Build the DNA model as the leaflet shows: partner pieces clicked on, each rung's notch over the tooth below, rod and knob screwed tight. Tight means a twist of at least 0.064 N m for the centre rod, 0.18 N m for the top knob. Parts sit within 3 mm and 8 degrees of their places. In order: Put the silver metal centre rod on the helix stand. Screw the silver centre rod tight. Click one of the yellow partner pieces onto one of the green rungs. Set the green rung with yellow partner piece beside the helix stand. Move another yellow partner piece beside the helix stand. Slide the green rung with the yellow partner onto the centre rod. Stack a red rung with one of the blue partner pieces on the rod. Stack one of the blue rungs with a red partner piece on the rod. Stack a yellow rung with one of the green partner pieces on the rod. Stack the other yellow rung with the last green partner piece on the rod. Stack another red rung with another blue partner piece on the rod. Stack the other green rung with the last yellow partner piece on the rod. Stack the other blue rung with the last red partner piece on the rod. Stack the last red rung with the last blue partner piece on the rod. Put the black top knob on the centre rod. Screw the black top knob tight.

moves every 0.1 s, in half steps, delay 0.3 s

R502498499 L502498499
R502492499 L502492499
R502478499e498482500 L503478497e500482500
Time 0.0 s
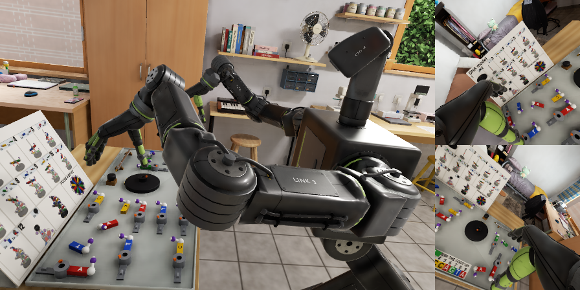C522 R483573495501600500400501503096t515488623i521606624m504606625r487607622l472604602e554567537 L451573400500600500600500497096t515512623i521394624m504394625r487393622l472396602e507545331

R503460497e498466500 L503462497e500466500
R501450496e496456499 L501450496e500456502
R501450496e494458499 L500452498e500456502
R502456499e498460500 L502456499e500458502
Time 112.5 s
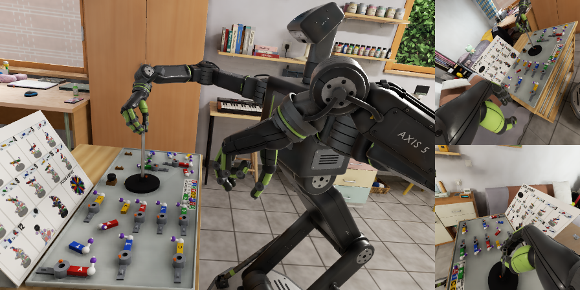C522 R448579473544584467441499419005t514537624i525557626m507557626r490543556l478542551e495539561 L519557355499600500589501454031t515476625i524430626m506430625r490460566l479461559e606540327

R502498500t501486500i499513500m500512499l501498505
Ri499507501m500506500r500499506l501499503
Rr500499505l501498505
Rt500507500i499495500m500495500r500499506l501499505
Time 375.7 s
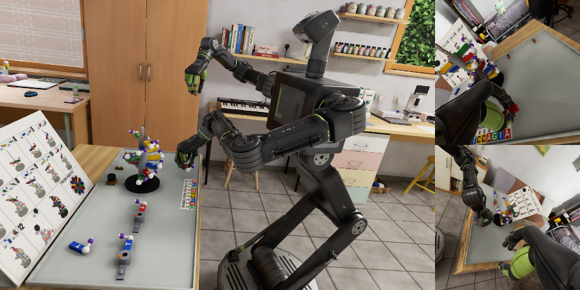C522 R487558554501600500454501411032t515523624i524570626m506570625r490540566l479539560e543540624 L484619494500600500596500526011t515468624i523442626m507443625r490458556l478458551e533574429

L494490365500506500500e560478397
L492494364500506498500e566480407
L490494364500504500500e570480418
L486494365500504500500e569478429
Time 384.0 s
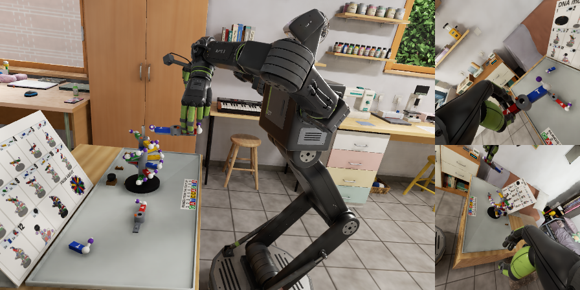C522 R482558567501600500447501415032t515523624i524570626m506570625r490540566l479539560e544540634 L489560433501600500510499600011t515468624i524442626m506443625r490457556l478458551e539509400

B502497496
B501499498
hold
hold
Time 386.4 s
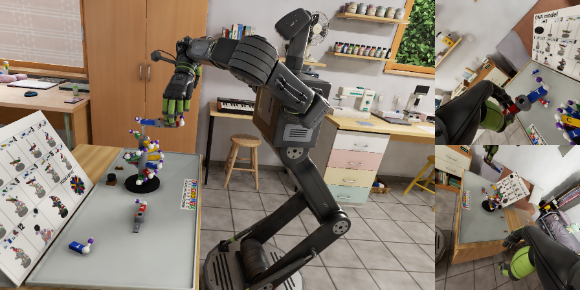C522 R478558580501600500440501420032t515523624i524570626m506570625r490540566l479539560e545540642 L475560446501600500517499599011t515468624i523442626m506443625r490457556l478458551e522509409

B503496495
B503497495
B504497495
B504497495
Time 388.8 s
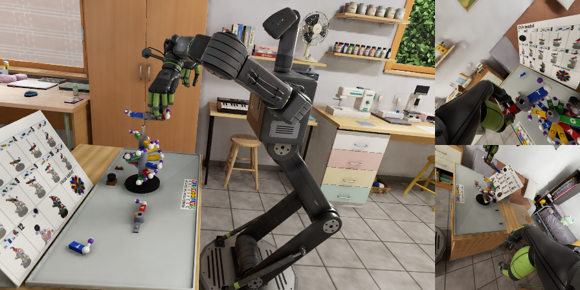C522 R476558594501600500434501425032t515523624i524570626m506570625r490540566l479539560e547540650 L462560460501600500525499597011t515468624i524442626m506443625r490457556l478458551e506509420

hold
hold
hold
L500514502e498496508
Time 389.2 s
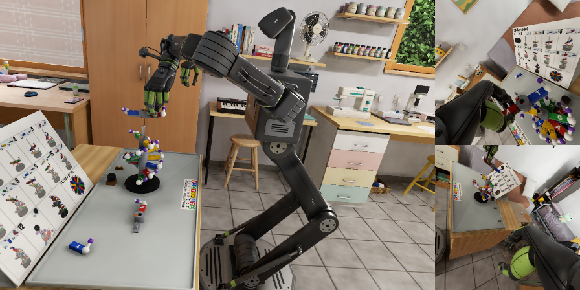C522 R475558598501600500433501426032t515523624i524570626m506570625r490540566l479539560e548540653 L458560464501600500527499596011t515468624i524442626m506443625r490457556l478458551e502509423

L496530507e497490514
L499530504e498492510
L503522497500502502500e502494500
L504514493e504492499
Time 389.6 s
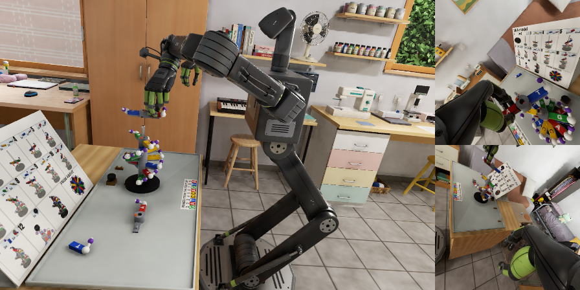C522 R476558598501600500433501426032t515523624i524570626m506570625r490540566l479539560e548540653 L459561465501600500527499596011t515468624i524442626m506443625r490457556l478458551e502509424

L504508493e506490499
Lt502479493i498511496
hold
hold
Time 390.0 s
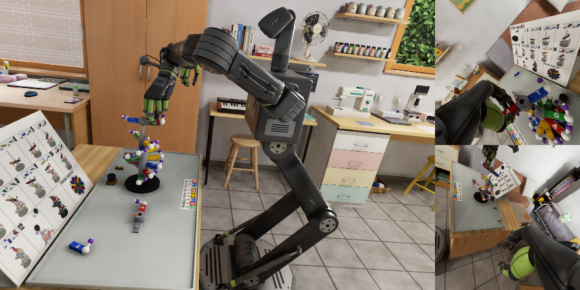C522 R476558598501600500433501426032t515523624i524570626m506570625r490540566l479539560e548540653 L458567465501600500528500596011t514468624i524442626m506443625r490457556l478458551e502507425

L497498512501498502500e498488516
L497500522503496505500e497476530
L497502520e498478526
L500504510e498486518
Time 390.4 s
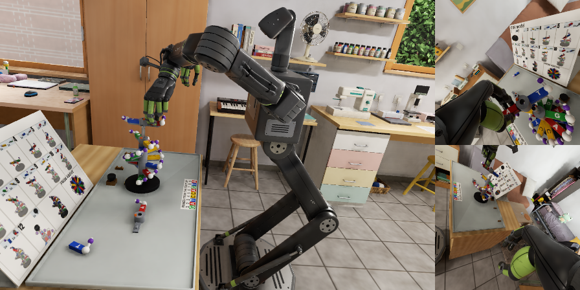C522 R476558598501600500433501426032t515523624i524570626m506570625r490540566l479539560e548540653 L458567465501600500528500596011t515468624i524442626m506443625r490457556l478458551e503506425

L500510500e500492510
L501514496e500494508
L503522497
L502528499499500498500
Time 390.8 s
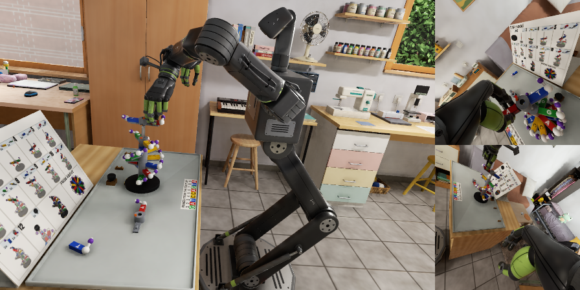C522 R476558598501600500433501426032t515523624i524570626m506570625r490540566l479539560e548540653 L457568469499600501526499597011t515468624i524442626m506443625r490457556l478458551e502502430

L502534499
L502534499501500502500t502478492m500511495
L505532497502500507500
L505526497502500509500
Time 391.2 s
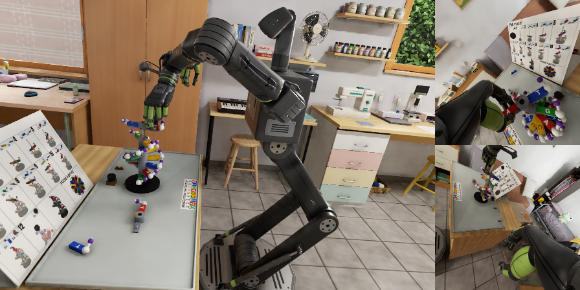C522 R476558598501600500433501426032t515523624i524570626m506570625r490540566l479539560e548540653 L457573469500600501526499597011t515468624i524443626m506443625r490457556l478458551e501503431

L504514499
L502502499501500502500
hold
hold
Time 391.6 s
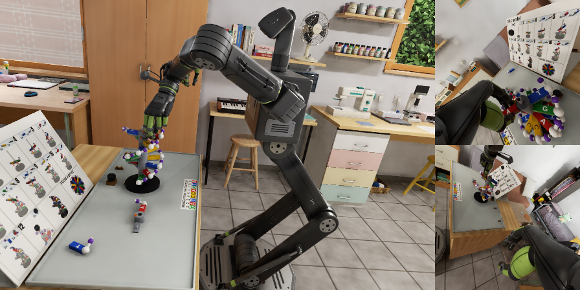C522 R476558598501600500433501426032t515523624i524570626m506570625r490540566l479539560e548540653 L457581469496600501526500597011t515468624i524443626m507443625r490457556l478458551e499506431

L504498501500488500500
L505496505500478500500
L503496505500484500500
hold
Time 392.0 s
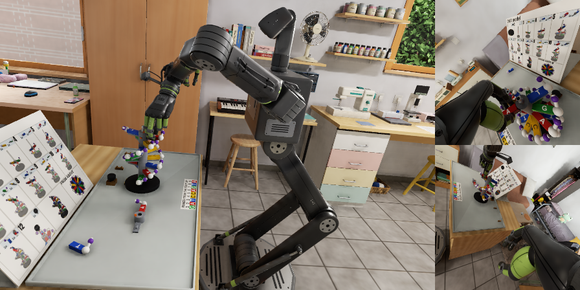C522 R476558598501600500433501426032t515523624i524570626m506570625r490540566l479539560e548540653 L457581469495600502526499597011t515468624i524443626m507443625r490457556l478458551e499506430

L501498494500510500500t503478492
L500498492500518500500e509494488
L502500492502514500500e508494492
hold
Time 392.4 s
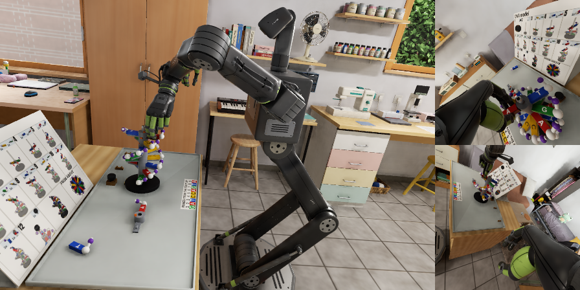C522 R476558598501600500433501426032t515523624i524570626m506570625r490540566l479539560e548540653 L457581470495600501515500599011t515468624i524443626m507443625r490457556l478458551e498507433

L500500498
hold
hold
hold
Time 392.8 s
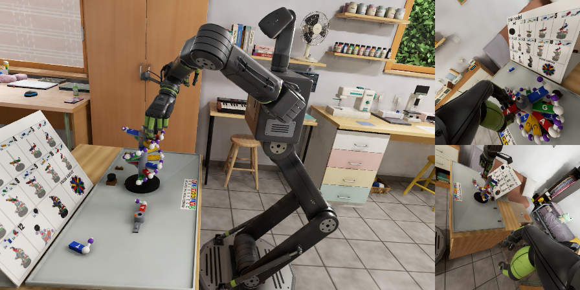C522 R476558598501600500433501426032t515523624i524570626m506570625r490540566l479539560e548540653 L457581469495600502525499597011t515468624i524443626m507443625r490457556l478458551e499506431

L502498499500502500500t501488496i499505498m499506497
L502498499500504500500t499500500i500501500m500501500
Lt500502500i500498500m500498500
L502496499t500504500i500496500m500496500
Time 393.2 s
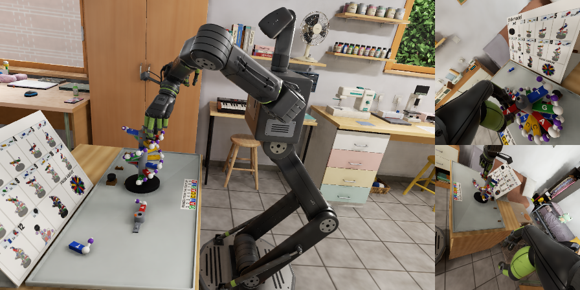C522 R476558598501600500433501426032t515523624i524570626m506570625r490540566l479539560e548540653 L457581469495600502525499597011t515468624i524443626m507443625r490457556l478458551e499506431

L502476499500498500500t500509500i500487500m500488500r500501502l500501501
L501452494500496500500t500509500i499487499m500489500r500504504l501502505
L493434478t500503500i499492499r500501505l500501504
L484430457500502500500i500499499r500501503l501502504
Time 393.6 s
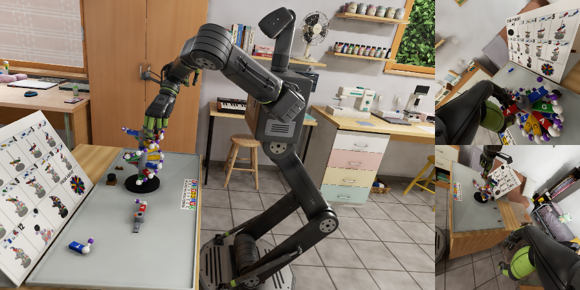C522 R476558598501600500433501426032t515523624i524570626m506570625r490540566l479539560e548540653 L457580469495600502526499597018t515472624i524439626m507439625r490457556l478458551e500506431

L471464427500504498500i500501500r500499504l501501504
L459508399499504498500l501501504e525518449
L455540390498504500500r500499503e519530449
L457552392500504500500r500500502e514540452
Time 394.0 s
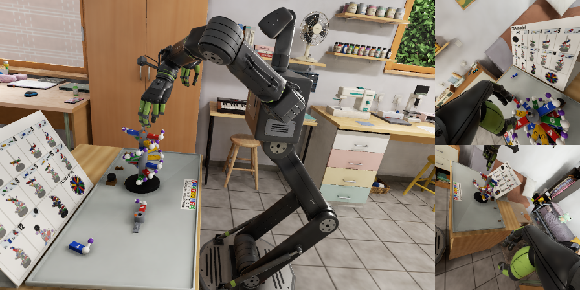C522 R476558598501600500433501426032t515523624i524570626m506570625r490540566l479539560e548540653 L455568465495600502525499597033t515477624i524429625m507430625r490459561l478460555e505502427

L459560397500506500500l500500501e510558451
L459562399498506500500r500501501e508568452
L461564400498506500500r500501501e506572458
L461566400500506500500
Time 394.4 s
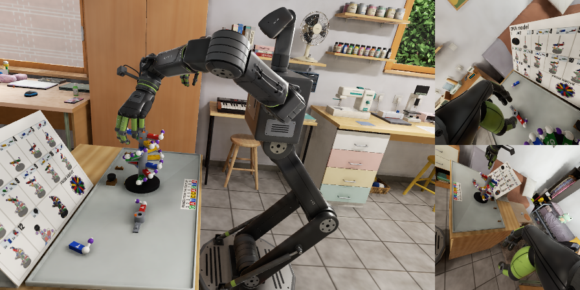C522 R476558598501600500433501426032t515523624i524570626m506570625r490540566l479539560e548540653 L446575442497600502528499596032t515477624i524430625m507430625r490458564l479461559e509508416

L461570400500504500500
L462570402498506501500
L466574405498506501500e497556489
L471576408500504500500
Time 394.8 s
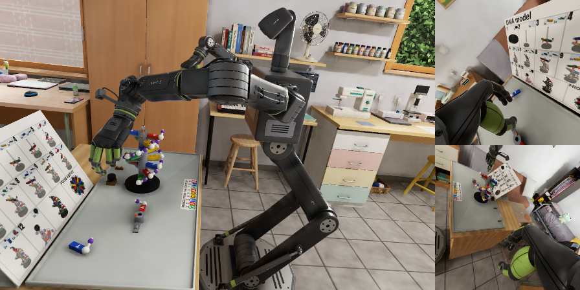C522 R476558598501600500433501426032t515523624i524570626m506570625r490540566l479539560e548541653 L435591417499600502533498594032t515477624i524430625m507430625r490460566l479461560e510522407

L482574421500504500500
L492566440498504501500
L499548461498504501500
L503532480
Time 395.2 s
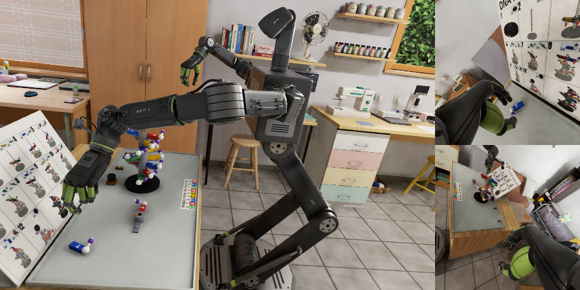C522 R476558598501600500433501426032t515523624i524570626m506570625r490540566l479539560e548540653 L428607397500600502536498593032t515477624i524430625m507430625r490460566l479461560e509534405

L504518491
L505510495
hold
L502500500
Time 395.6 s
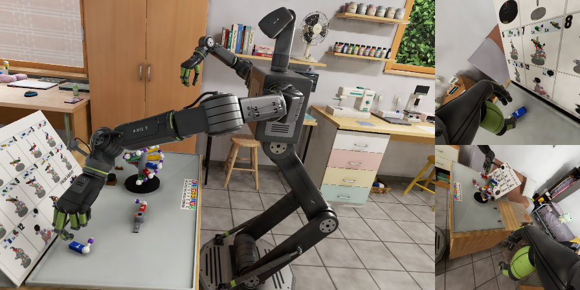C522 R476558598501600500433501426032t515523624i524570626m506570625r490540566l479539560e548540653 L428617389500600501538499592032t515477624i524430625m507430625r490460566l479461560e509540405

hold
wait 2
L501522502
L500544502500502502500t500494499i500503499m499503499l500500499
L500546500t500498500i500502500m499502500l500499500e489520510
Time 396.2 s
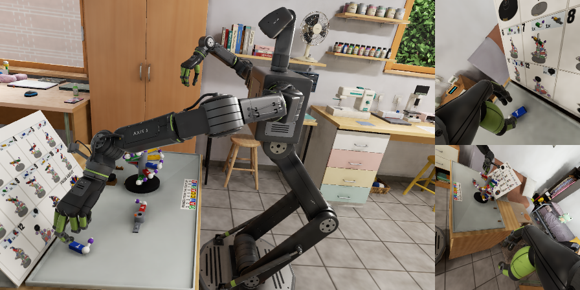C522 R476558598501600500433501426032t515523624i524570626m506570625r490540566l479539560e548540653 L428618388500600501538499592032t515477624i524430625m507430625r490460566l479461560e509541404

L502536500t500493498i500503499m500503499l500500499e487512511
L502524500t500501500i500499500m500499500l500500501e492510508
L502514500t500494499i500502500m500503500r500500499l501500499e497514503
L502506499t501489497i499505499m500505498r500500497l501500497e495508503
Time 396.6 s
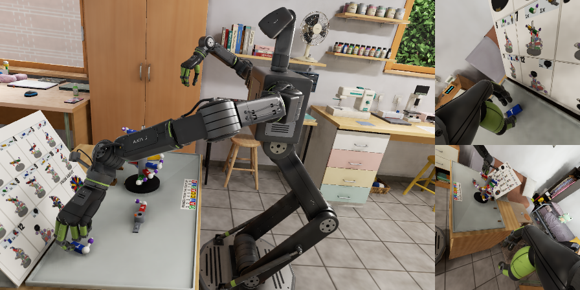C522 R476558598501600500433501426032t515523624i524570626m506570625r490540566l479539560e548540653 L428626389500600501539500592027t515473624i524432625m506432625r490460566l478461559e507545406

Lt501485496i499507499m500507498
Lt500507502i500499501m500498501r500500502l500500502
Lt499512503m500496502r500500502l500500502
Lt499510503r500500502l500500502
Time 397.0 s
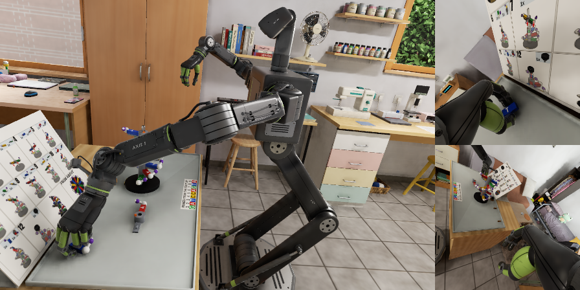C522 R476558598501600500433501426032t515523624i524570626m506570625r490540566l479539560e548540653 L428629389499600500539500592019t515468623i524433625m506434624r490460564l479461558e506546407

Lt500494499i500502499m500503499
Lt501484496i499507498m500508497r500500497l500500498
Lt502479493i499510497m500511496l501500497
L500500498
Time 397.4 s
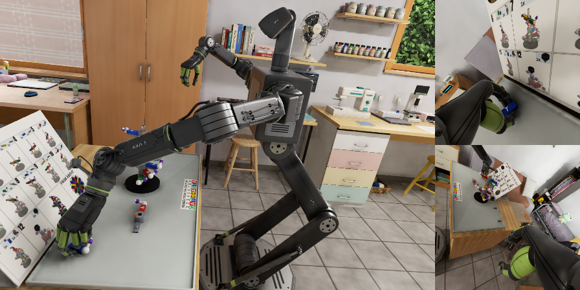C522 R476558598501600500433501426032t515523624i524570626m506570625r490540566l479539560e548540653 L428629389499600500539500592023t515471624i523434625m506433625r490460565l479461559e506546407

Lt501486495i499507498r500500497l501499497
Lm499507498
Li499508498r500500497l500500498
Lt501485495m499508498r500500497l500500498
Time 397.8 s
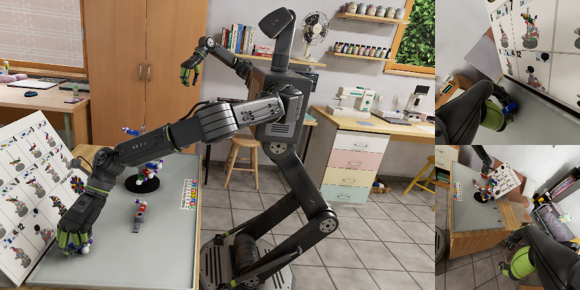C522 R476558598501600500433501426032t515523624i524570626m506570625r490540566l479539560e548540653 L428629389499600500539500592011t516464622i523438624m507438623r490460563l479461556e506546407

hold
hold
Lm500508497r499499498l500499499
hold
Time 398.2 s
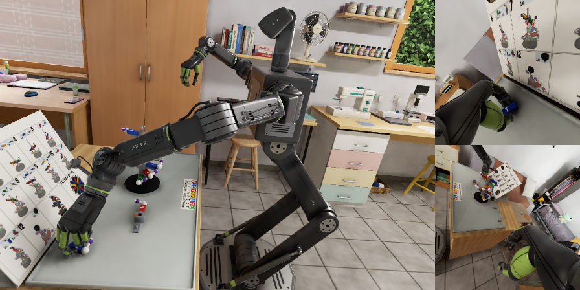C522 R476558598501600500433501426032t515523624i524570626m506570625r490540566l479539560e548540653 L428629389499600500539500592011t515464623i523438624m506438624r491460559l479461554e506546407

hold
L506476501500506500500r500499499l500499499
L515456508500516500500
L540456529502534500500
L568468550500550500500r500498499e588484435
L587474563500564500500
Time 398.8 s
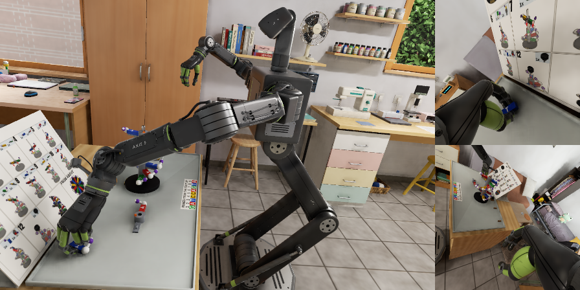C522 R476558598501600500433501426032t515523624i524570626m506570625r490540566l479539560e548540653 L428628389500600500541500591011t515464623i523438624m506438624r490459557l478459552e507545406

L598478572502578500500
L597486573502586500500
L588492569500584500500
L560504548500572500500
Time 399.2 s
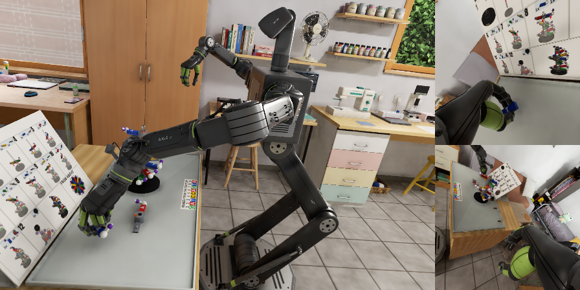C522 R476558598501600500433501426032t515523624i524570626m506570625r490540566l479539560e548540653 L441620398499600500570501571011t515464623i523438624m506438624r490457556l478458551e525541393

L526516521502556499500
L503522503502534499500
L497516495
L497508497
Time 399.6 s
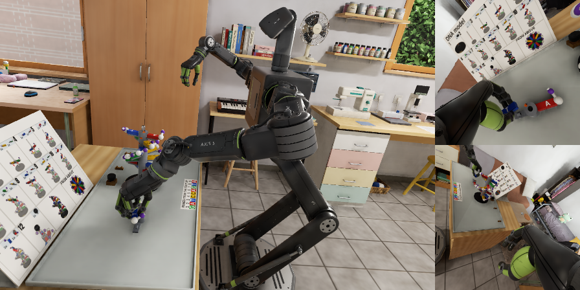C522 R476558598501600500433501426032t515523624i524570626m506570625r490540566l479539560e548540653 L459618412498600500598502519011t515464623i523438624m506438624r490457556l478458551e547542386

L500502498500500500500
hold
L502498500
hold
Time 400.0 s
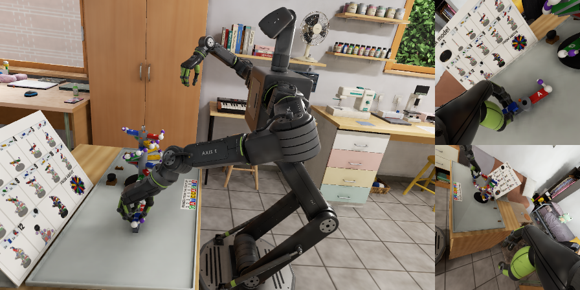C522 R476558598501600500433501426032t515523624i524570626m506570625r490540566l479539560e548540653 L459622413499600501600501504011t515464623i523438624m506438624r490457556l478458551e547543386

hold
L500498500
L498498500
hold
Lm499509496
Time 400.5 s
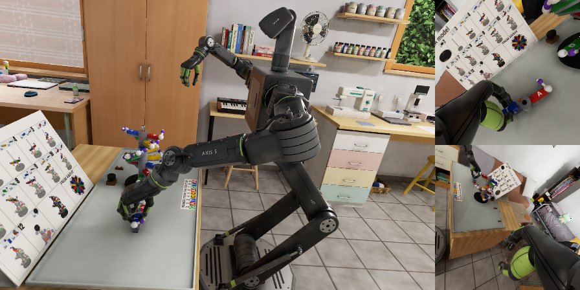C522 R476558598501600500433501426032t515523624i524570626m506570625r490540566l479539560e548540653 L459622413499600501600501504011t515464623i523438624m506438624r490457556l478458551e547543386

hold
hold
L504506501
L506512501500502500500
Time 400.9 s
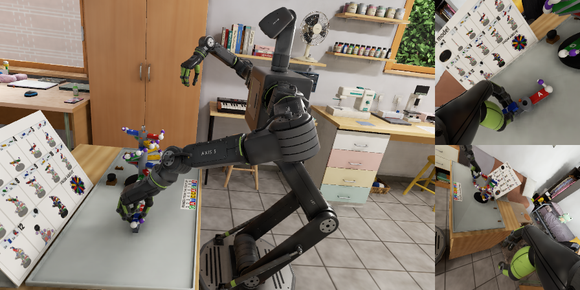C522 R476558598501600500433501426032t515523624i524570626m506570625r490540566l479539560e548540653 L458622412499600501600501504011t515464623i523438624m506438624r490457556l478458551e547543386

L504512501
L502510500
hold
hold
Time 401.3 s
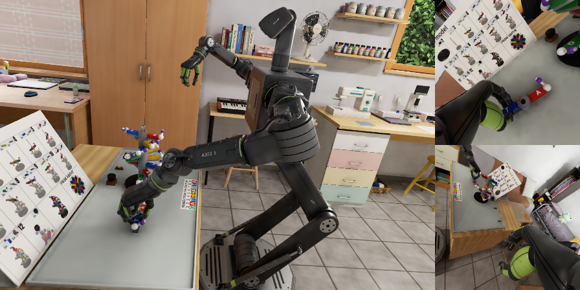C522 R476558598501600500433501426032t515523624i524570626m506570625r490540566l479539560e548540653 L459624413499600501600501503011t515464623i523438624m506438624r490457556l478458551e547543386

hold
L501500502
L501502502500502500500
L501504502
L502508500
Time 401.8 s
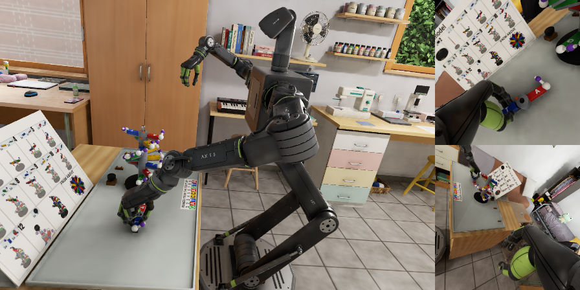C522 R476558598501600500433501426032t515523624i524570626m506570625r490540566l479539560e548540653 L459625413499600501600501503011t515464623i523438624m506438624r490457556l478458551e546543386

L502512500
L502514499
L500508498
hold
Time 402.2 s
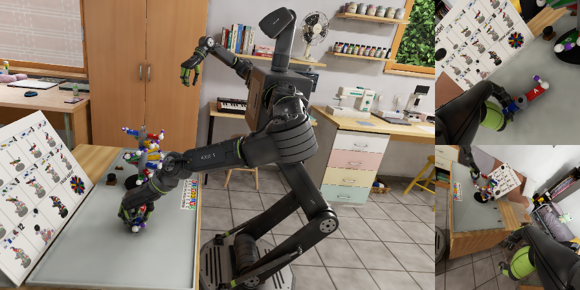C522 R476558598501600500433501426032t515523624i524570626m506570625r490540566l479539560e548540653 L459626413499600501600501502011t515464623i523438624m506439624r490457556l478458551e546544386

hold
L500480500500498500500
L501454502500494500500
L499422520500478500500
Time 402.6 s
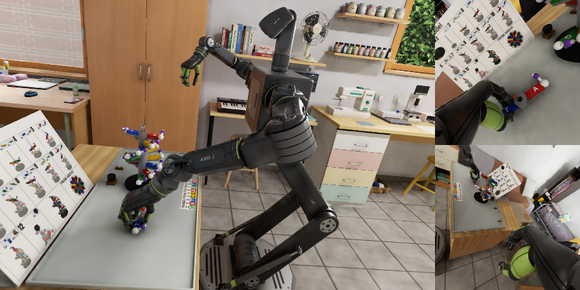C522 R476558598501600500433501426032t515523624i524570626m506570625r490540566l479539560e548540653 L459628413499600501600501502011t515464623i523438624m505439624r490457556l478458551e545544386

L500400541500462500500
L499386553498450500500
L498384557499444498500
L498386559500438498500e424452524
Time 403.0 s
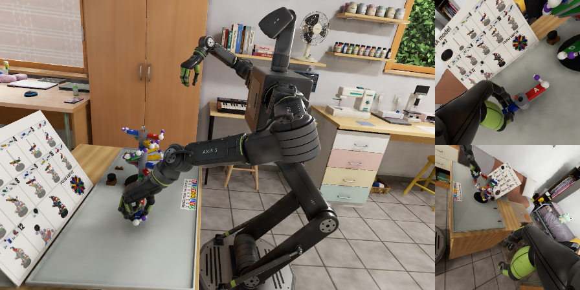C522 R476558598501600500433501426032t515523624i524570626m506570625r490540566l479539560e548540653 L459619415499600501600501510011t515464623i523438624m505439624r490457556l478458551e548543386

L499390562500432500500t500485495e406442537
L498390565498428500500e394436552
L498394574499428498500e388432569
L500404584499428498500t500484494i499509497e393414591
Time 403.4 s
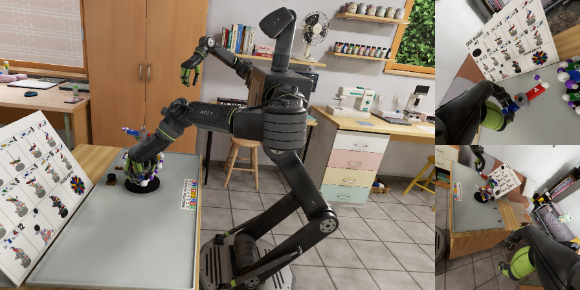C522 R476558598501600500433501426032t515523624i524570626m506570625r490540566l479539560e548540653 L459595427499600501587500549011t515464623i523438624m505439624r490457556l478458551e538537388

L500414593500428498500e408392613
L501436605500428498500e424386634
L501460612499430498500e439398648
L503484604498434500500e456424644
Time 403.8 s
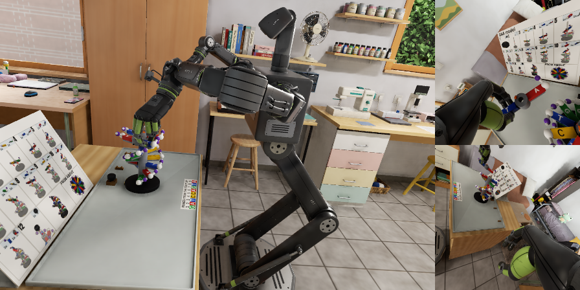C522 R476558598501600500433501426032t515523624i524570626m506570625r490540566l479539560e548540653 L459573442500600500549500587011t515465623i523438624m505439624r490457556l478458551e516521403

L504500583500440500500e471448625
L504510552502448500500e482472588
L504512524502456500500e486496548
L507512504502474500500
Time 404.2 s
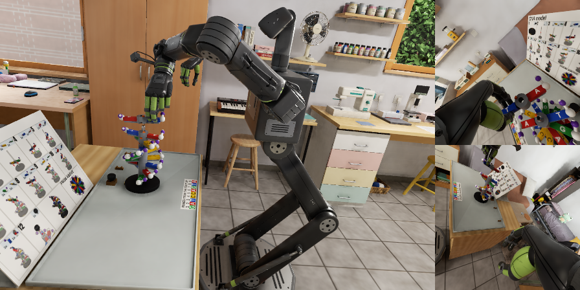C522 R476558598501600500433501426032t515523624i524570626m506570625r490540566l479539560e548540653 L459564466501600500499500600011t514465623i523439624m505439624r490457556l478458551e502500433

L507510498500490500500
hold
L502500499
L502498499502500500500
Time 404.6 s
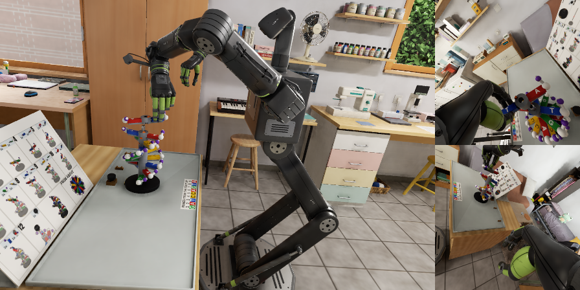C522 R476558598501600500433501426032t515523624i524570626m506570625r490540566l479539560e548540653 L459567473501600501467500594011t514465623i523439624m505439624r490457556l478458551e499497445

hold
hold
L493498504500500502500
L485498513499500504500
